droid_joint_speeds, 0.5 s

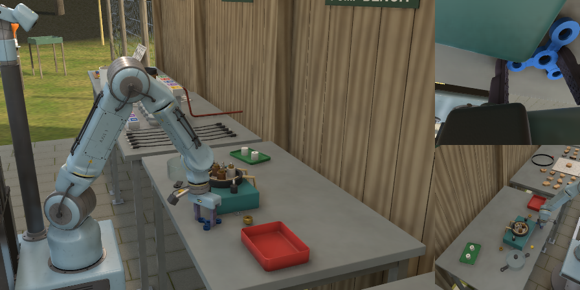R joints 29 24 30 130 -33 37 -20, 431 -25 13, 0 -1 -100, 51 -86 0, 53. Torso joints 395. Base. Camera 91 -1230 671, 30 90 -32, 95 -32 -1

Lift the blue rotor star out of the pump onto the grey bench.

[-0.01, 0.00, -0.01, 0.01, -0.01, -0.01, 0.02, 0.06, 0.000, 0.000, 0.000, 0.000]
